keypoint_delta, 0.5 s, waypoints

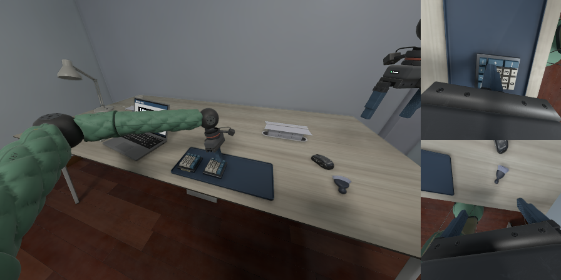R 499 147 376, 0 100 -1, 100 0 6, 110. L 44 435 523, 25 96 -14, -45 -1 -89, 0. Camera 1236, 0 53 85, 100 0 0

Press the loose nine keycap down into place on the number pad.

R500498497 L483430506464499431537499573
